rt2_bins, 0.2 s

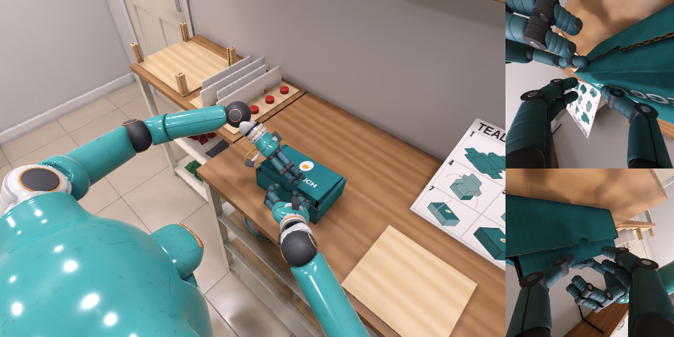R 473 -37 972, 65 63 -43, -58 77 24, 38, tips 0 -31 147, 12 25 146, -12 25 146. L 529 -35 992, 7 -84 -54, 65 45 -62, 32, tips 0 24 145, 12 -25 146, -12 -25 146. Base. Camera 70 -309 1646, 47 45 -76, 66 -75 -4

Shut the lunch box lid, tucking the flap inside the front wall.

0 123 113 129 128 128 128 183 128 132 127 128 128 128 128 128 128 126 128 120 128 128 128 182 128 129 128 128 128 128 128 128 128 128 128 128
